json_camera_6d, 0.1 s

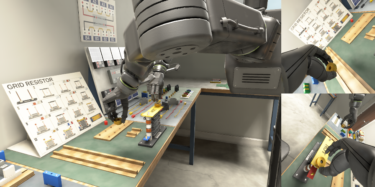R 78 21 908, 2 97 22, -44 21 -87, 40, tips 13 13 105, 20 66 105, 5 66 105, -8 34 55, -18 33 50. L -75 82 655, 2 98 22, 84 10 -53, 21, tips 13 -19 105, 20 -52 105, 6 -53 105, -9 -36 47, -18 -35 42. Base. Camera 378, -2 -98 -22
{"right": {"position": [0.078, 0.021, 0.908], "rotation": [0.899, 0.078, -0.431, -0.437, 0.211, -0.874], "gripper": 0.040, "thumb": [0.013, 0.013, 0.105], "index": [0.020, 0.066, 0.105], "middle": [0.005, 0.066, 0.105], "ring": [-0.008, 0.034, 0.055], "little": [-0.018, 0.033, 0.050]}, "left": {"position": [-0.075, 0.082, 0.655], "rotation": [0.542, -0.191, 0.818, 0.840, 0.101, -0.533], "gripper": 0.021, "thumb": [0.013, -0.019, 0.105], "index": [0.020, -0.052, 0.105], "middle": [0.006, -0.053, 0.105], "ring": [-0.009, -0.036, 0.047], "little": [-0.018, -0.035, 0.042]}, "base": [0.000, 0.000, 0.000]}

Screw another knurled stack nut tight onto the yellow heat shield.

{"right": {"position": [0.079, 0.021, 0.907], "rotation": [0.991, 0.010, -0.135, -0.134, 0.218, -0.967], "gripper": 0.040, "thumb": [0.013, 0.014, 0.105], "index": [0.020, 0.065, 0.106], "middle": [0.005, 0.065, 0.105], "ring": [-0.008, 0.034, 0.056], "little": [-0.018, 0.032, 0.050]}, "left": {"position": [-0.075, 0.082, 0.655], "rotation": [0.542, -0.191, 0.818, 0.840, 0.100, -0.533], "gripper": 0.006, "thumb": [0.013, -0.038, 0.100], "index": [0.019, -0.046, 0.103], "middle": [0.005, -0.042, 0.100], "ring": [-0.009, -0.036, 0.046], "little": [-0.018, -0.035, 0.042]}, "base": [0.000, 0.000, 0.000]}
